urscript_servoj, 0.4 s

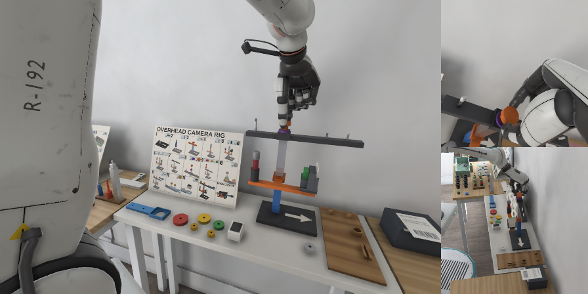R joints 0 7 91 -9 52 -22, 688 35 366, 0 0 -100, 99 10 0, 17, tips 20 40 177, 23 92 178, 10 63 99, -14 58 89, -31 58 80. Torso joints 472. Camera 74 -211 481, 72 62 -31, 65 -76 1
servoj([-0.0020, 0.1287, 1.5856, -0.1597, 0.9149, -0.3806])
rq_move(224)
set_thumb([0.020, 0.040, 0.177])
set_index([0.023, 0.092, 0.178])
set_middle([0.010, 0.063, 0.099])
set_ring([-0.014, 0.058, 0.089])
set_little([-0.031, 0.058, 0.080])
set_torso([0.472])

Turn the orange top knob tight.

servoj([-0.0034, 0.1293, 1.5840, -0.1629, 0.9183, -0.3780])
rq_move(211)
set_thumb([0.017, 0.036, 0.176])
set_index([0.026, 0.097, 0.178])
set_little([-0.030, 0.058, 0.080])
